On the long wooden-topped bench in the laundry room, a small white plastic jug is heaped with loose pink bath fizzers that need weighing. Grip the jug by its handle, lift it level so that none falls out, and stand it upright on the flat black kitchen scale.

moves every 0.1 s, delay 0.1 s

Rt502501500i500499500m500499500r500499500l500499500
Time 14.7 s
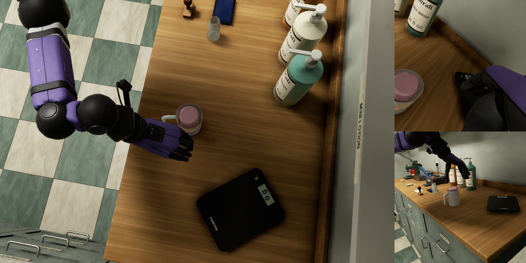C577 R482697290500600500599500483093t515490622i521603619m504605623r487605619l472601598e418651349

Rt500516500i500488503m500488501r499501499l500492504
Rt497517502i500486503m500485501r499488503l496493504
Rt497515502i500486503m500485501r497485504l495492504
Rt499511501i500487502m500486500r497485503l497487504
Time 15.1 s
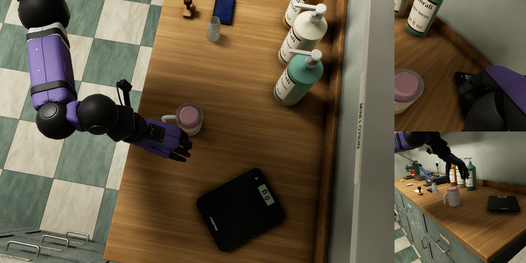C577 R482697290500600500599500483072t514505623i521591622m504592624r486599621l469595602e418651349

Rt500506500i500491501m500490499r498485502l498487504
Rr500485501l499487503
Rt501502500r501485500l500487502
Rt501504500r502485499l502488501
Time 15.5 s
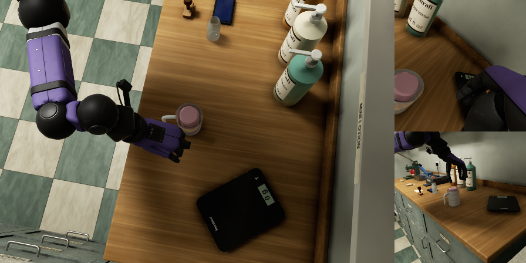C577 R482697290500600500599500483053t513513624i521581623m504581623r484579624l466579607e418651349

Rt501506499r502485498l504488500
Rt501507498r502485497l505489499
Rr502486496l505489498
Rr502486495l504489498
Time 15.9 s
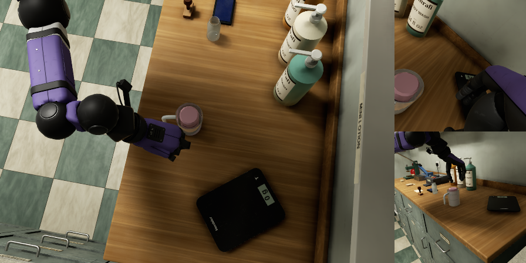C577 R482697290500600500599500483046t515520623i521580623m504581623r487559621l471563607e418651349

Rr502486494l504489497
R498499497500503498500r502487493l504490496
R496498492501507496500r502488493l504491496
R492497489502511494500r501490493l504492497
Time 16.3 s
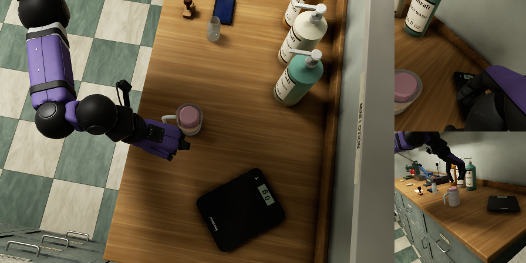C577 R482696289502600501598498480044t515521622i521580623m504581623r489542613l476549603e417651349

R490495486503514492500r501493494l503494497
R487496488503515490500r501495495l502496498
R486497488503515489500r501497496l502498499
R484499491503514489500r500497496
